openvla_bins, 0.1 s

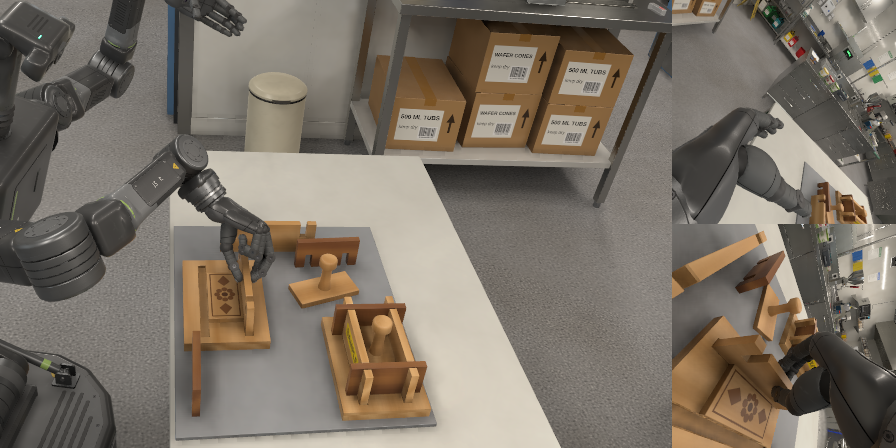R -153 86 1304, 2 100 9, 99 -3 17, 8, tips 15 34 124, 23 57 126, 6 58 125, -10 42 58, -22 41 52. L -250 -442 1630, 54 68 -49, -71 5 -71, 96, tips 15 12 123, 21 -106 124, 4 -106 125, -13 -107 122, -28 -104 102. Base. Camera 1808, 14 -80 -58

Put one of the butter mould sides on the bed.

128 128 128 128 128 128 17 128 123 129 129 132 130 128 129 129 128 128 128 128 128 128 128 128 128 128 128 128 255 128 128 128 128 128 128 128 128 128 128 128 128 128 128 128 128 128 128
